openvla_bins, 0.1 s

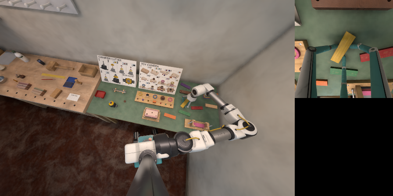R 411 60 1056, 1 41 91, 72 64 -29, 46, tips 0 -30 200, 24 15 200, -25 15 200. Base. Head -8 66. Camera 1862, -1 -41 -91

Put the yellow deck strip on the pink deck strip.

128 128 129 128 128 128 39 128 129 128 127 127 128 129 127 128 128 128 128 128 128
